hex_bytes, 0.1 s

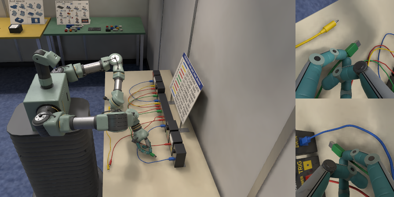R 51 1094 924, 48 73 -48, -52 68 52, 14, tips 0 28 100, 4 2 143, -11 4 145. L -178 1086 1327, -9 73 68, -9 -68 73, 14, tips 0 -28 101, 8 0 144, -8 0 143. Base. Camera 1127, 2 60 80, 100 -4 0

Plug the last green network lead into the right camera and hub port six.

7F47F17D67FD7EE7EAEAD8008008008008008008008008007D782C7EF8017E5821EB8800800800800800800800800800800800800
